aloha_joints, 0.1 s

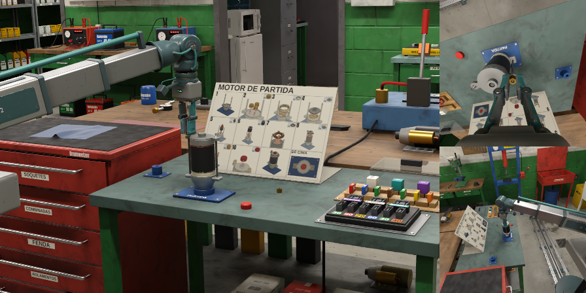R joints -65 100 145 145 0 -100 167, 361 669 1071, 0 0 -100, -98 22 0, 12. Torso joints 676. Base. Camera 1421 -1046 1480, -48 85 -22, 88 48 -3
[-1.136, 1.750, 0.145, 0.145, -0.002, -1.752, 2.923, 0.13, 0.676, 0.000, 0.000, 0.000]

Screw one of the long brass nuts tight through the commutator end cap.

[-1.136, 1.750, 0.145, 0.145, -0.002, -1.752, 2.923, 0.28, 0.676, 0.000, 0.000, 0.000]
